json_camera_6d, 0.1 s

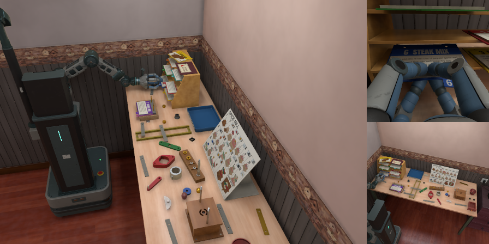R -173 -307 2241, 99 -2 17, 4 99 -14, 10, tips 0 -14 157, 13 0 157, 0 15 157, -14 0 157. Base. Camera 1184, 1 -79 -61
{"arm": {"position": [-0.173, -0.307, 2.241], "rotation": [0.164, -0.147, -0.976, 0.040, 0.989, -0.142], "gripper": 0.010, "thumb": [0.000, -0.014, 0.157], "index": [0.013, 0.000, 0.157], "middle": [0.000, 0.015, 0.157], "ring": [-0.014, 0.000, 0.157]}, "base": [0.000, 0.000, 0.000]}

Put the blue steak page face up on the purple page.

{"arm": {"position": [-0.173, -0.307, 2.242], "rotation": [0.165, -0.147, -0.975, 0.039, 0.989, -0.142], "gripper": 0.000, "thumb": [0.000, 0.016, 0.137], "index": [-0.026, 0.000, 0.124], "middle": [0.000, -0.026, 0.125], "ring": [0.027, 0.000, 0.124]}, "base": [0.000, 0.000, 0.000]}
